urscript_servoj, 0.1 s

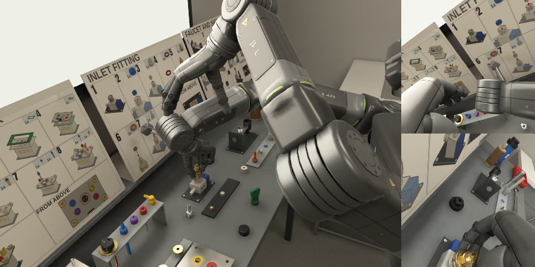R joints 117 -6 -119 48 -72 116 -31, 559 -72 73, 0 -2 -100, -28 -96 2, 23, tips 16 28 124, 24 65 126, 6 67 125, -10 42 56, -22 41 51. L joints 139 20 -85 76 93 -98 56, 501 68 350, 0 0 -100, -100 0 0, 96, tips 15 12 123, 21 -106 124, 4 -106 125, -13 -107 122, -28 -104 102. Torso joints 222. Base. Camera 340 647 638, 23 -83 -51, -97 -23 -6
servoj([2.0482, -0.1075, -2.0817, 0.8335, -1.2635, 2.0217, -0.5415]) # right
rq_move(194) # right
set_thumb([0.016, 0.028, 0.124]) # right
set_index([0.024, 0.065, 0.126]) # right
set_middle([0.006, 0.067, 0.125]) # right
set_ring([-0.010, 0.042, 0.056]) # right
set_little([-0.022, 0.041, 0.051]) # right
servoj([2.4233, 0.3568, -1.4786, 1.3263, 1.6286, -1.7148, 0.9794]) # left
rq_move(0) # left
set_thumb([0.015, 0.012, 0.123]) # left
set_index([0.021, -0.106, 0.124]) # left
set_middle([0.004, -0.106, 0.125]) # left
set_ring([-0.013, -0.107, 0.122]) # left
set_little([-0.028, -0.104, 0.102]) # left
set_torso([0.222])
set_base([0.000, 0.000, 0.0000])

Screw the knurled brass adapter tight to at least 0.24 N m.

servoj([2.0634, -0.0247, -1.9944, 1.0237, -1.3928, 1.9615, -0.6562]) # right
set_thumb([0.017, 0.027, 0.124]) # right
set_index([0.024, 0.065, 0.125]) # right
set_middle([0.006, 0.068, 0.125]) # right
set_ring([-0.011, 0.043, 0.056]) # right
set_little([-0.021, 0.041, 0.052]) # right
servoj([2.4217, 0.3578, -1.4791, 1.3303, 1.6283, -1.7138, 0.9820]) # left
set_torso([0.223])
set_base([0.000, 0.000, -0.0002])
